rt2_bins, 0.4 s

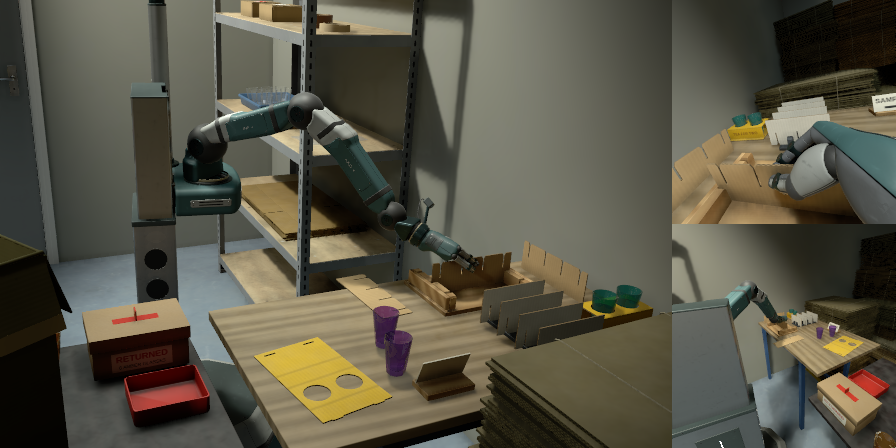R 682 -485 81, 82 1 -58, 6 -100 6, 2, tips 16 38 124, 22 54 126, 4 55 125. Base. Camera -92 -1954 760, 25 91 -34, 97 -25 4

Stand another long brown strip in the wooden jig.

0 128 128 128 128 128 128 216 128 125 128 128 132 127 128 131 128 128 128 128
